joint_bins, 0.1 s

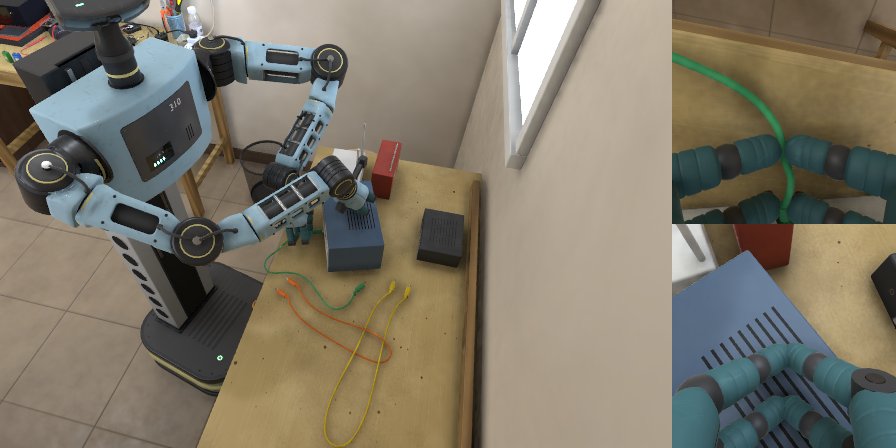R joints 64 -9 -68 62 -115 67 -114, 488 212 128, 9 53 -84, 100 -8 5, 0, tips 19 -3 130, 19 7 131, -19 5 130, -19 -5 129. L joints 88 36 -122 123 56 -69 31, 368 127 12, 21 8 -97, -40 91 -1, 1, tips 19 8 110, 19 -9 109, -19 -9 110, -19 9 109. Torso joints 706. Base. Camera 766 -495 946, -28 58 -77, 89 46 2

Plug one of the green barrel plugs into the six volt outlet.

128 129 128 130 128 128 129 0 128 126 129 128 130 130 128 130 130 128 126 130 128 128 128 127 129 129 126 0 128 127 127 128 130 127 128 130 126 128 126 127 128 128 128 128
